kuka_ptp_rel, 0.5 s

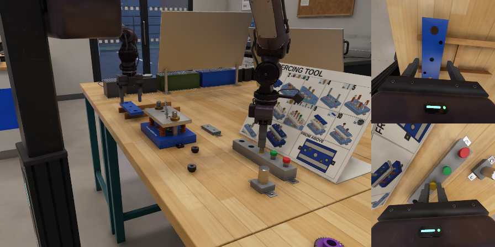R joints 85 61 -122 91 -53 -3 -6, 434 -372 67, 0 0 -100, -82 -58 0, 19. L joints 84 69 -125 114 -52 -17 29, 333 314 69, 0 0 -100, 99 -17 0, 72. Torso joints 908. Base. Camera -219 -888 403, 55 77 -33, 81 -58 -1

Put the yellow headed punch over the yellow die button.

R: PTP_REL {A1 5.15, A2 2.89, A3 3.79, A4 10.95, A5 -8.87, A6 -2.47, A7 7.03}
R: GRIP(6.7)
L: PTP_REL {A1 -0.01, A2 -0.06, A3 0.02, A4 -0.14, A5 0.00, A6 0.11, A7 -0.04}
